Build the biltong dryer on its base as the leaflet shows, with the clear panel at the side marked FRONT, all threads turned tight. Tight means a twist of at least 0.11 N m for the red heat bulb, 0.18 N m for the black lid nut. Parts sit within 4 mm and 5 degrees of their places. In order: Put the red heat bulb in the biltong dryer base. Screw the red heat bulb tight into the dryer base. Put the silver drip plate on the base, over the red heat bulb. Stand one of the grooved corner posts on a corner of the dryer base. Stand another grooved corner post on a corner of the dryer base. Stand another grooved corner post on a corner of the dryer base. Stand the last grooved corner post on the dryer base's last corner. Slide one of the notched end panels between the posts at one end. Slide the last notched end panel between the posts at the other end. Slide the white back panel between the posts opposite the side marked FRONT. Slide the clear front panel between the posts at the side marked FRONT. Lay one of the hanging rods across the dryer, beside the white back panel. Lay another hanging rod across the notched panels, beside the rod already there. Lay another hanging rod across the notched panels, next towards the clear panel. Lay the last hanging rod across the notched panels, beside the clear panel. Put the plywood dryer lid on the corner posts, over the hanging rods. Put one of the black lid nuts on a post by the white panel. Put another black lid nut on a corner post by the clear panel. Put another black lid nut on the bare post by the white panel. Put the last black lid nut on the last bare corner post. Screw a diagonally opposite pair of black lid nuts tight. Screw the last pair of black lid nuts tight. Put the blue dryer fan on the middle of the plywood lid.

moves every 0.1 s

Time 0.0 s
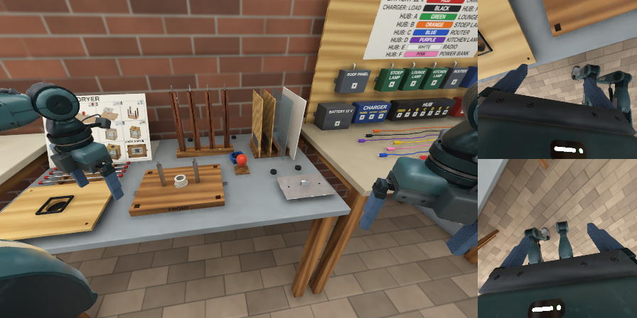C533 R568570296500600500593500464110e623526245 L416581336500600499593500463110e375527273 E521533

hold
R500499500 L500499500
R500495500e500495500 L500495500e500495500
R500490500e500489500 L500490500e500489500
R500485500e500485500 L500485500e500484500
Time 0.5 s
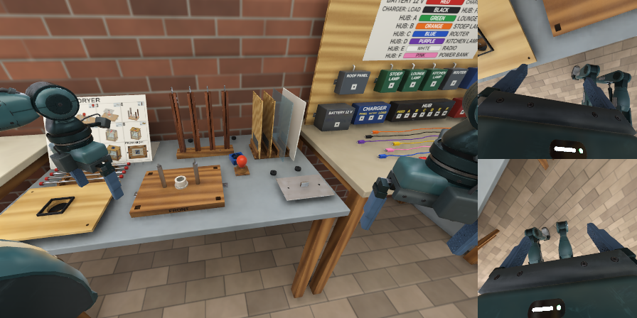C533 R568570296500600500593500464110e623525245 L416581336500600499593500463110e375527273 E521533

R500482500e500482500 L500482500e500482500
R500477500e500479500 L500477500e500480500
R500473500e499477500 L500474500e500480500
R500477500e500479500 L500477500e500481500
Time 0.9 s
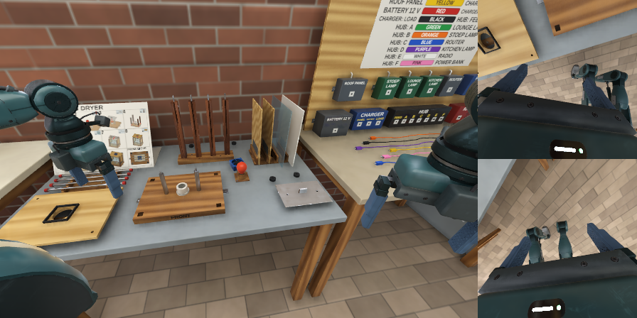C533 R568568296500600500593500464110e622525245 L416580336500600500593500463110e375527273 E521533

R500480500e500480500 L500480500e500481500
R500482500e500481500 L500481500e500480500
R500481500e500481500 L500481500e500481500
R500481500e500481500 L500481500e500481500
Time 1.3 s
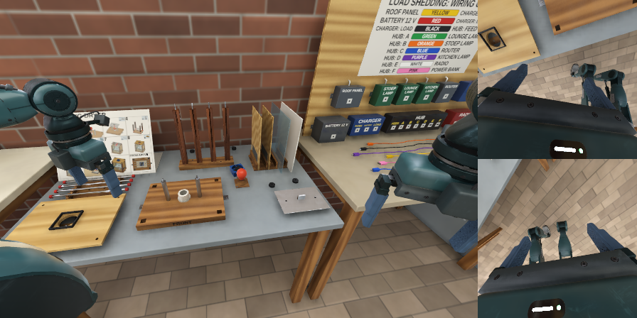C533 R568568296500600500593500464110e622525245 L416579336500600499593500463110e375527273 E521533

R500481500e500481500 L500481500e500480500
R500481500e500481500 L500480500e500480500
R500480500e500480500 L500480500e500481500
R500481500e500481500 L500481500e500481500
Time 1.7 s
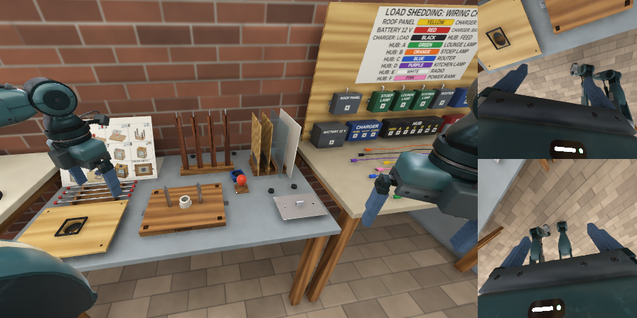C533 R568568296500600500593500464110e622525245 L416579336500600499593500463110e375527273 E521533

R500482500e500481500 L500482500e500481500
R500482500e500481500 L500482500e500481500
R500480500e500481500 L500481500e500481500
R500481500e500482500 L500481500e500481500
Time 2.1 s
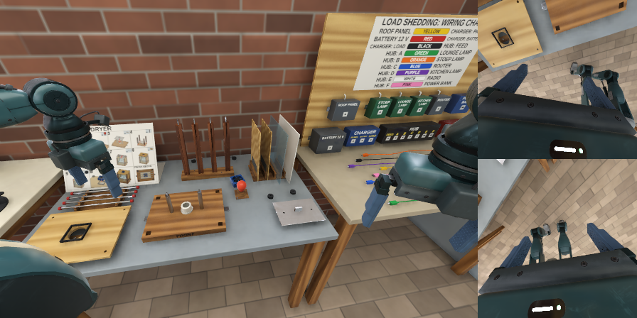C533 R568568296500600500593500464110e622525245 L416579336500600499593500463110e375527273 E521533

R500482500e500482500 L500482500e500481500
R500482500e500482500 L500482500e500482500
R500483500e500482500 L500482500e500482500
R500483500e500482500 L500482500e500482500
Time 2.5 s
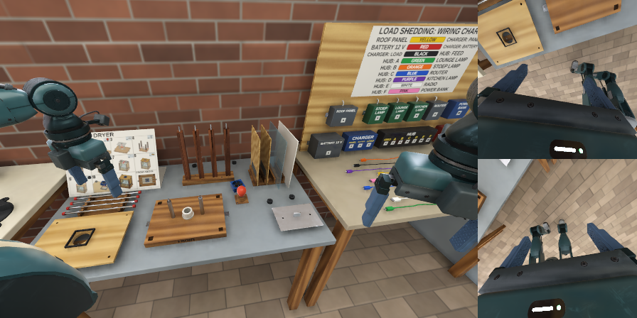C533 R568568296500600500593500464110e622525245 L416579336500600499593500463110e375527273 E521533

R500482500e500482500 L500482500e500482500
R500481500e500481500 L500482500e500482500
R500482500e500481500 L500482500e500481500
R500482500e500481500 L500482500e500481500
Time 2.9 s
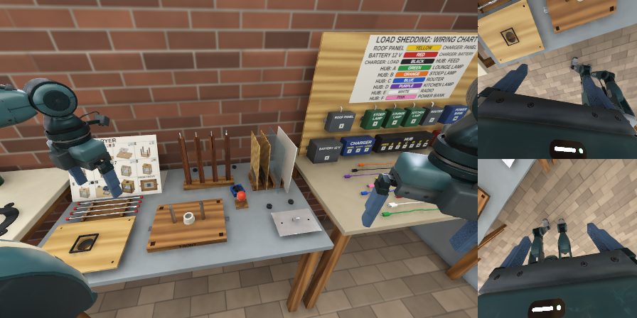C533 R568569296500600500593500464110e622525245 L416580336500600500593500463110e375527273 E521533

R500484500e500482500 L500484500e500480500
R500488500e501484500 L500488500e500481500
R500493500 L500493500e500488500
R500497500
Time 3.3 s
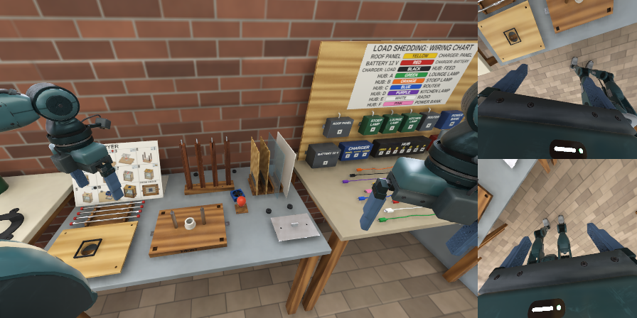C533 R568571296500600500593500464110e623526245 L416582336500600500593500463110e375527273 E521533

hold
hold
hold
L500499500
B501501501
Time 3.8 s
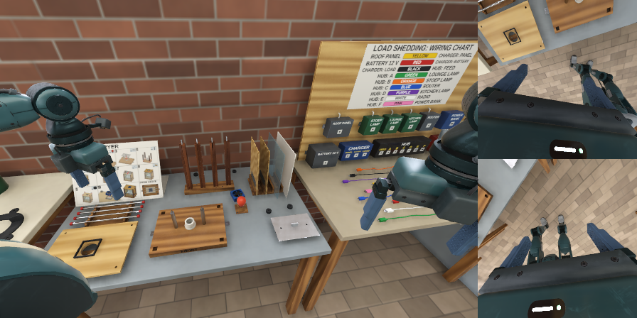C533 R568570296500600500593500464110e623526245 L416581336500600499593500463110e375527273 E521533

B507504508
B516510518
B525516530
B534522540
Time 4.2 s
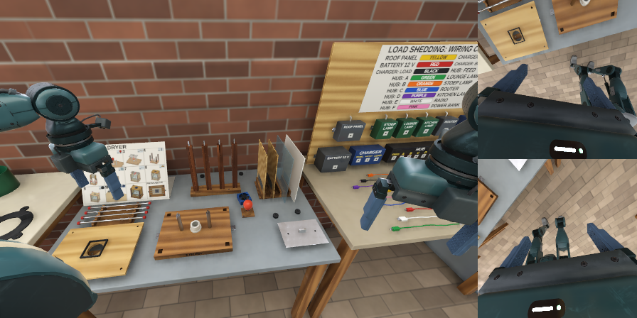C533 R568570296500600500593500464110e622526245 L416581336500600500593500463110e375527273 E521533

B542528549
B547532556
B550534561
B553536564
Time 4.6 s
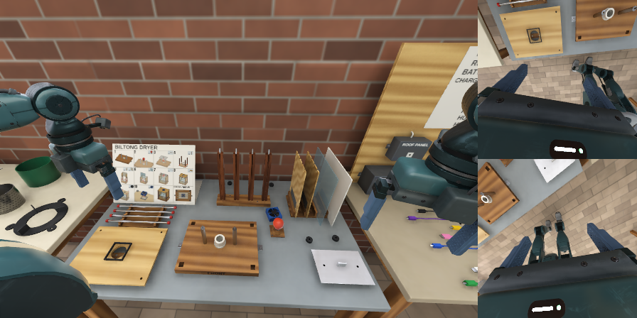C533 R568570296500600500593500464110e622526245 L416581336500600500593500463110e375527273 E521533

B554537565
B553537564
B549535560
B545531554
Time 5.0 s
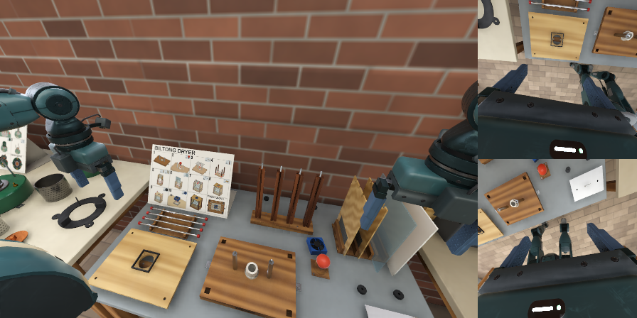C534 R568570296500600499593500464110e622525245 L416581336500600499593500463110e375527272 E521533

B540527548
B532521539
B524515529
B515509517
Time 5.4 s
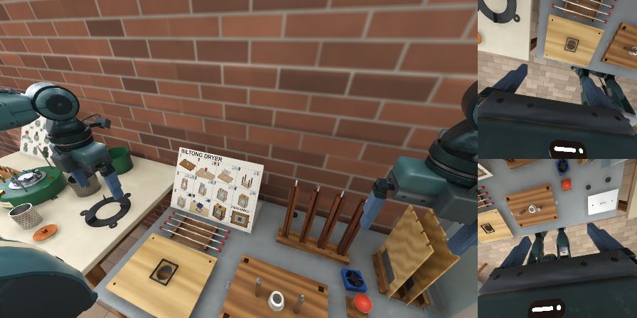C534 R568570296500600499593500464110e622525247 L416582336500600499593500463110e375527272 E521533

hold
hold
hold
hold
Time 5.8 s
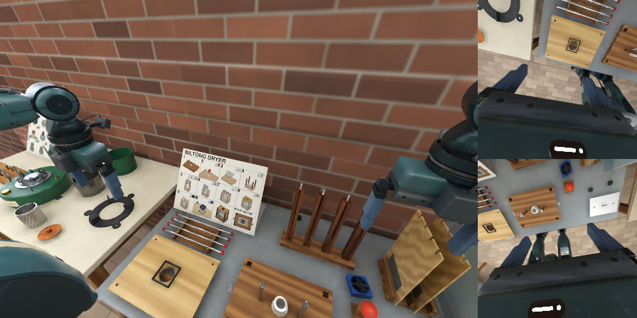C533 R568570296500600500593500464110e622526245 L416581336500600500593500463110e375527273 E521533

hold
hold
hold
hold
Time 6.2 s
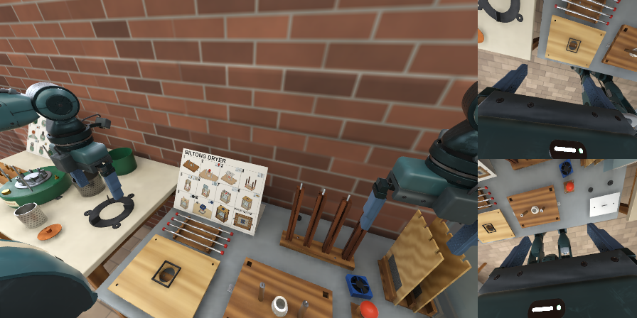C533 R568570296500600500593500464110e623526245 L416581336500600500593500463110e375527273 E521533

E490503
E466511
E439520
E423525
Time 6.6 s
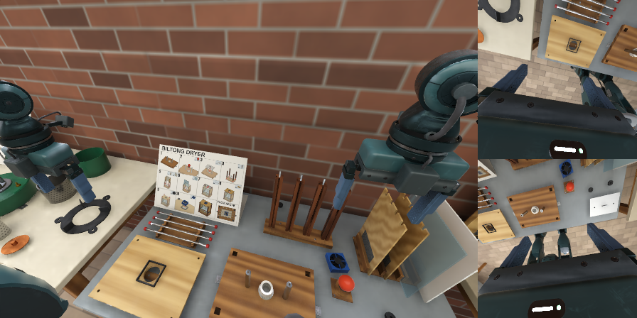C536 R560569304500600500597500475110e620525259 L404580326500600499597500474110e371526258 E515535

E428523
E453515
hold
hold
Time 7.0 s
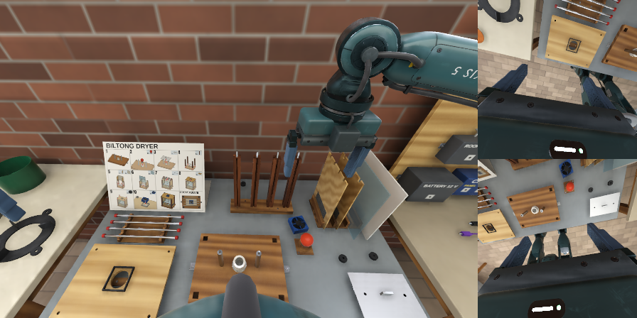C540 R539568317500600500600500500110e608523289 L382579300500600499600500499110e367525226 E500540

hold
hold
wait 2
R504511503500500500460 L508504507500492500500
R508525506500500500460 L518508516500484500500
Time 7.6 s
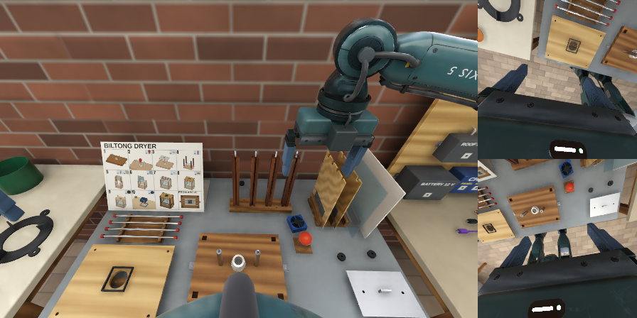C540 R539569317500600500600500500107e608524289 L383579301500600500600500504110e367526227 E500540

R512539509500500500460 L528513525500476500500
R515547512500500500464 L533516530500470500500
R517551512500501500500 L533517530500469500500
R517552513e509520494 L530514527501472500500
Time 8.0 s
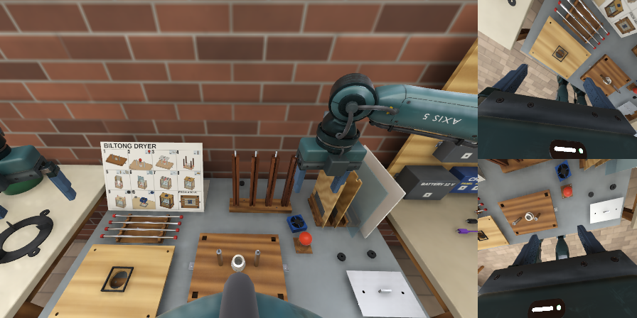C540 R545588322500600499600500500071e612533287 L396585312500600499590500543110e367549246 E500540

R517553513 L523510520501479500500e510525529
R517552512 L515506512500486500500e506506518
R517552512501501500500 L507503506500493500500e502501507
R517552512 L502501502e500500501
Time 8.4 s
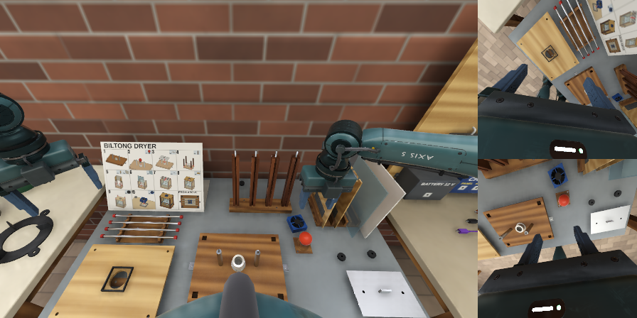C540 R552612327500600499600500499062e614542286 L403588318500600500578500563110e370556255 E500540

R517552512
R517550512
R515546512
R513540510
